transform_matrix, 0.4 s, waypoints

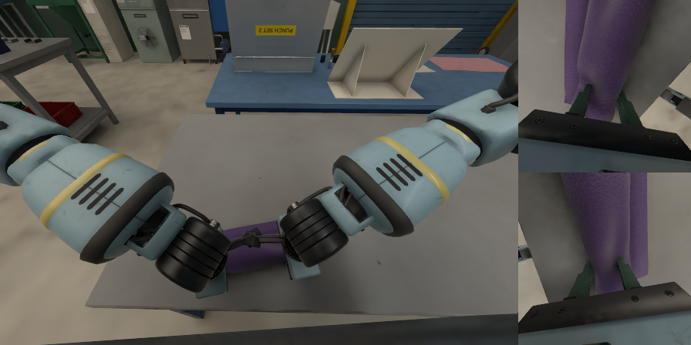R 354 -80 25, 21 2 -98, 97 15 21, 44. L 337 80 23, 21 3 -98, -97 -13 -22, 45. Base. Head -3 48. Camera 203 -4 477, 67 -3 -74, -5 -100 0
right matrix: -0.147 0.967 0.206 0.354 0.989 0.146 0.021 -0.080 -0.010 0.207 -0.978 0.025; gripper: 0.044
left matrix: 0.135 -0.967 0.215 0.337 -0.991 -0.132 0.028 0.080 0.001 -0.217 -0.976 0.023; gripper: 0.045
base: 0.000 0.000 0.000
head: -0.052 0.840

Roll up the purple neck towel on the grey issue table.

right matrix: -0.147 0.958 0.248 0.362 0.989 0.144 0.028 -0.079 -0.009 0.249 -0.968 0.022; gripper: 0.042
left matrix: 0.134 -0.959 0.252 0.343 -0.991 -0.129 0.036 0.082 -0.002 -0.254 -0.967 0.020; gripper: 0.042
